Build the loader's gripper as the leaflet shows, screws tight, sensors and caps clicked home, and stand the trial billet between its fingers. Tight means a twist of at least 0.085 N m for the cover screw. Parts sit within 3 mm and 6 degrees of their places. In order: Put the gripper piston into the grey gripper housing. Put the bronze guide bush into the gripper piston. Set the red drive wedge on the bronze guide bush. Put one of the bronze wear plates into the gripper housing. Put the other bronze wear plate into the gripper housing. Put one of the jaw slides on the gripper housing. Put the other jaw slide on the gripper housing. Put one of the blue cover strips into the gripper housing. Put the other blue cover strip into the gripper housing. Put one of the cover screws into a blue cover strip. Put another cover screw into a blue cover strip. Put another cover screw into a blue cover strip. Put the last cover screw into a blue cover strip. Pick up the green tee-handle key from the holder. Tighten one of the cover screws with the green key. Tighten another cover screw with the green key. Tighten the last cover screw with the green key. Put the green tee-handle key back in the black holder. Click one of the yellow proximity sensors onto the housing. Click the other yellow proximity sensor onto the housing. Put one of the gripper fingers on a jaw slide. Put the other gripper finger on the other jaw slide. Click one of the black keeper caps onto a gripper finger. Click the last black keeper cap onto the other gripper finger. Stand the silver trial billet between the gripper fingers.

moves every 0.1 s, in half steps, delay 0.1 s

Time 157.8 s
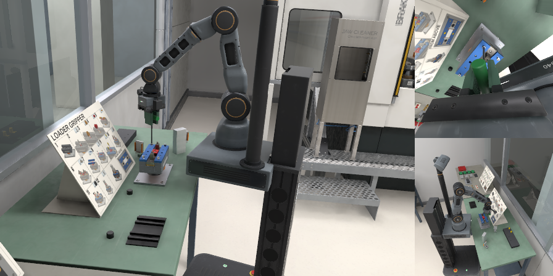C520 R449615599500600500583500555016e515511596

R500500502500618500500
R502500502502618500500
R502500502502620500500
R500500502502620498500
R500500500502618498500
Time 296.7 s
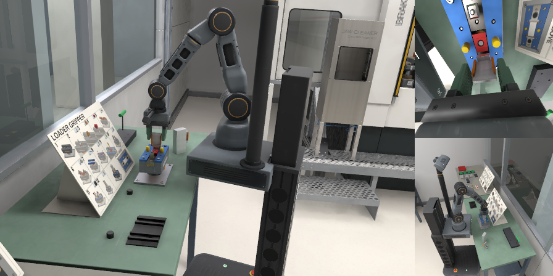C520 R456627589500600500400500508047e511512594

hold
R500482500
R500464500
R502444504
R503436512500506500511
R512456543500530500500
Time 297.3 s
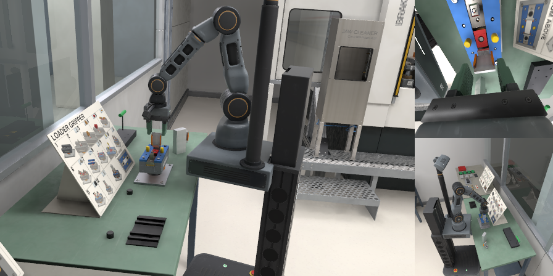C520 R456618590500600500400500508047e520510595

R522484572500558500500
R528500586500574500500
R528508588500580500500
R528510586502582500500
R528510586502584498500
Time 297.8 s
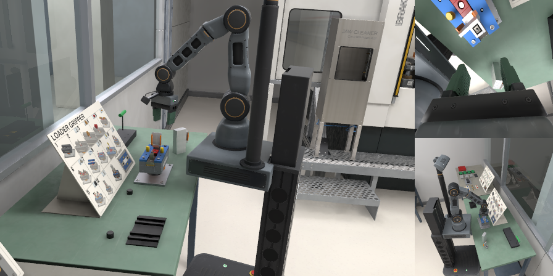C520 R462615610499600500422499563058e526510597

R528510586500584500500
R528510586500582500500
R528510586502582498500
R526510586502582498500
R526510586502582500500
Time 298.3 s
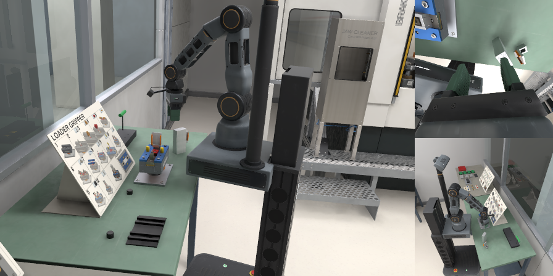C520 R470617633500600500488500599058e524510601

R528510586502582500500
R528510586502584500500
R527512584500584500500
R525524580500582500500
R522540570502574500500
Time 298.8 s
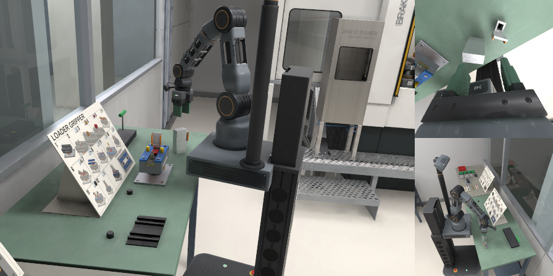C520 R478620655499600500561501579058e518512611

R512564543502548498500
R505580516502520498500
R500566504502506500500
R500540500
R500520500
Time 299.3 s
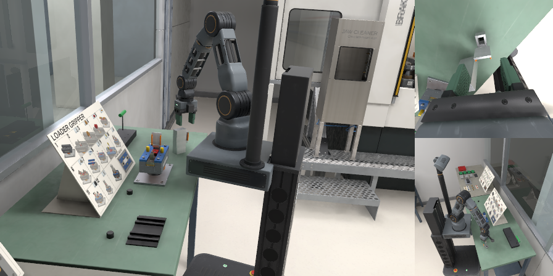C520 R480636663500600500582500558058e510518623

R500510500
hold
hold
R500516496500500500495
R499532494
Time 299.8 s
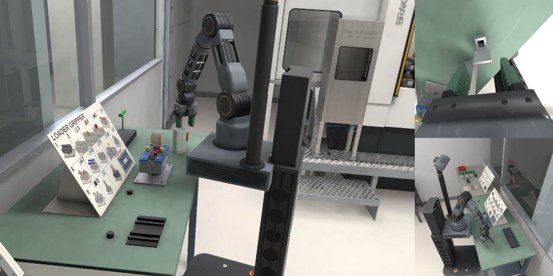C520 R480638663500600501582500558058e509519624

R498542496498498500500
R498544496
R500538498
R500524500
R500510500
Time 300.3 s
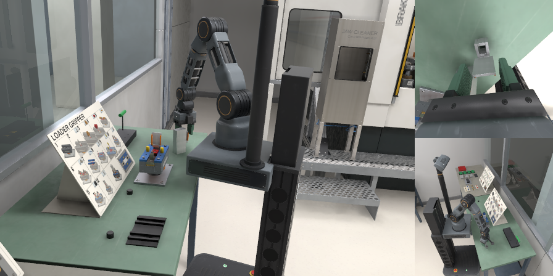C520 R480649662500600500581500558053e503524631

hold
hold
R500500500500500500473
hold
hold
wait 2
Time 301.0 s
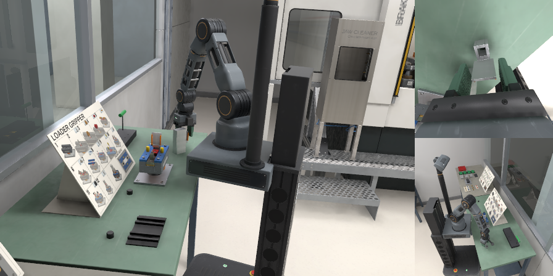C520 R480650662500600500581500558042e503524631

hold
hold
hold
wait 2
R500482500
R500462500
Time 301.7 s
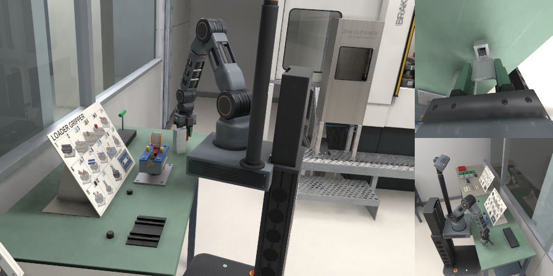C520 R480648662500600500581500558038e504523630

R500434500
R500410500
R500392498
R499386494500496500500
R494390476500476500500
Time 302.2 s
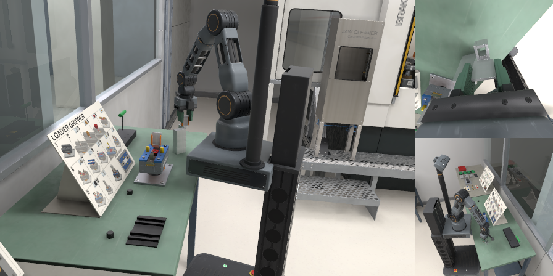C520 R480624661500600500581500559038e517513614

R486398457500452500500
R480420433500432498500
R477442418498420498500
R474464406498416500500
R473478400498416500500
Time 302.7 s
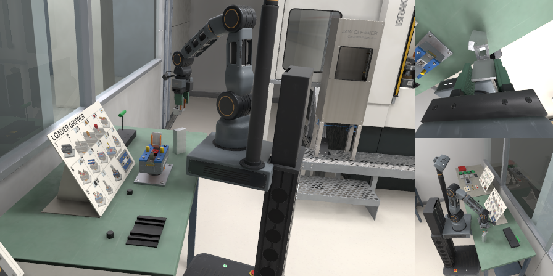C520 R474604643500600500531500595038e530510597

R473488396498416500500
R471494396498416500500
R471498396498416500500
R471500396498416500500
R471502396498416500500
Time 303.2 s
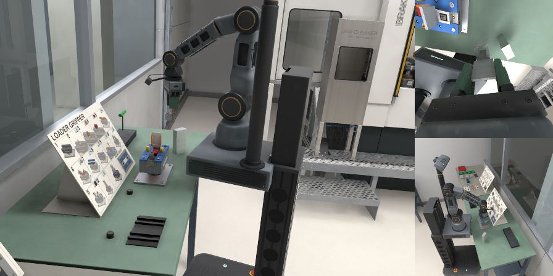C520 R466602615501600501455500589038e537510594

R471502396498416500500
R471502396498416500500
R471504396498416500500
R471514398498418500500
R473528400498424500500
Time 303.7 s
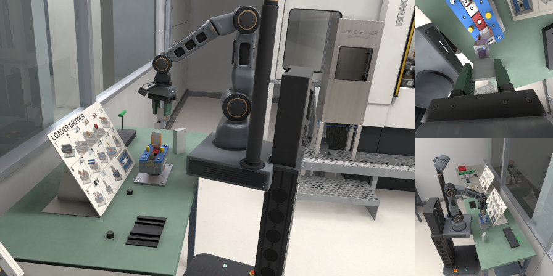C520 R458603588501600501405500532038e531510596

R477548418498448500500
R483562439498476500500
R491556467498492500500
R497538488
R500520498
